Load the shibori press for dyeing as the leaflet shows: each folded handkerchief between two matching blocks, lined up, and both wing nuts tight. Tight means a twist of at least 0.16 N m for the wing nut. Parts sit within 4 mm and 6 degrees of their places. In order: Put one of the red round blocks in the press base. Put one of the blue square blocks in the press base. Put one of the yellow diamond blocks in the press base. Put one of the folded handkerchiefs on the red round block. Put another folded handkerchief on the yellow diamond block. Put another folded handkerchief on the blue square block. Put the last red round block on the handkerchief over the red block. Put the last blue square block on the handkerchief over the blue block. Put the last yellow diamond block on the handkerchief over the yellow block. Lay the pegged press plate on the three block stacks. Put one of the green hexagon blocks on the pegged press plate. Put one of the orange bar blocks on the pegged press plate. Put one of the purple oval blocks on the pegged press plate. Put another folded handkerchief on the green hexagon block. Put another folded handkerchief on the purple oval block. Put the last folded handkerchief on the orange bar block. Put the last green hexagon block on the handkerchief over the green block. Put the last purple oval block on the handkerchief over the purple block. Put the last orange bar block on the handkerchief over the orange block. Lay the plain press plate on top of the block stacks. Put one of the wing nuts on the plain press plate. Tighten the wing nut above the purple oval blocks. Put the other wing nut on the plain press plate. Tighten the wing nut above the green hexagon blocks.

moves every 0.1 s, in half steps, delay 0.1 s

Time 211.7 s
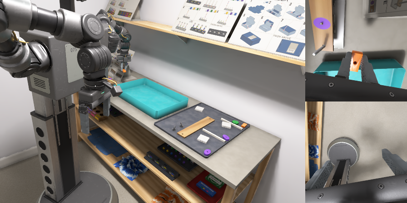C526 R462596407500600500468500405110e412508372 L446646692500600500588500547021e418543650

B453499539
B464499531
B480500518
R504502495 L510498498
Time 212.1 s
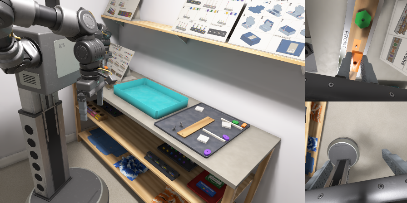C526 R455596422501600500478500403110e410508383 L409647704501600500583499556021e383543659

hold
L508498497
hold
hold
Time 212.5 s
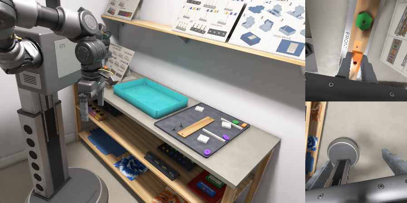C526 R456597422500600500478500402110e410508383 L411646703500600501583500556021e381543660

hold
hold
hold
hold
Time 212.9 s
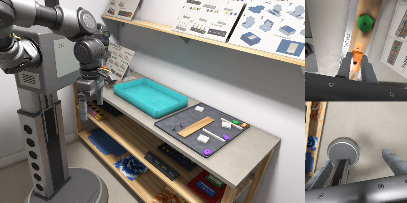C526 R455596422500600500478500402110e410508383 L409647704500600500582500557021e380543660

hold
L501520503
L503544503
L509566504500502500500
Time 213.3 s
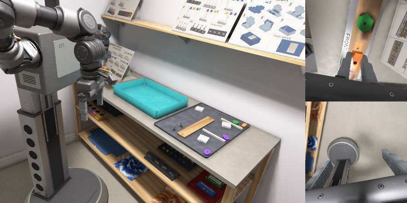C526 R455596422500600500478500402110e410508383 L410649704500600500582500557021e381544660

L509574504
L506560502500502500500
L502536501
L498520499
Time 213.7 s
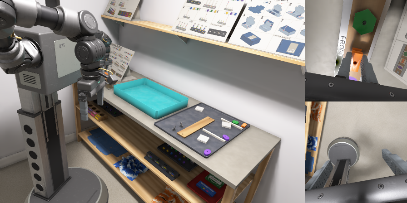C526 R455596423500600500478500402110e410508383 L411663705500600500583500556021e384554663

L499516497
hold
hold
L500500500
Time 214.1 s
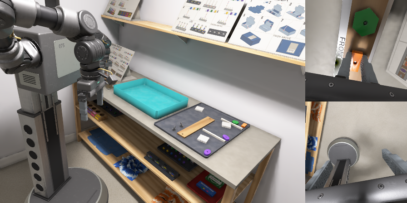C526 R455596422500600500478500402110e410508383 L411665704500600500583500556021e384557663

hold
hold
L500500500500500500511
hold
hold
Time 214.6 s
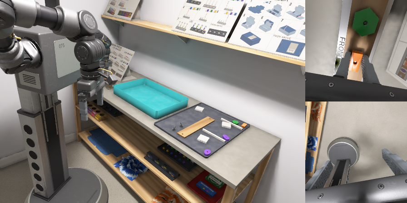C526 R455596422500600500478500402110e410508383 L411665704500600500583500556032e385557663

hold
L500488500
L500470500
L507448494
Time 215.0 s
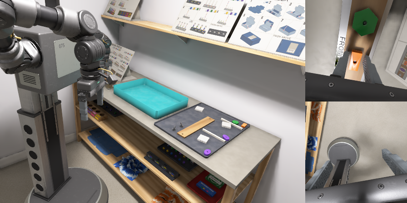C526 R455596422500600500478500402110e410508383 L411664705500600500583500556032e385556663

L522428483
L547428465500500500509
L576448447
L597470434e524484506
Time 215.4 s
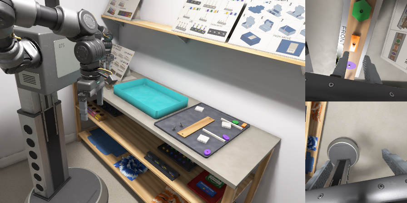C526 R455596422500600500478500402110e410508383 L418650700500600501583500556038e383546662

L605484429e536500513
L605492431e545506517
L605496429e559510520
L607498425e571514521
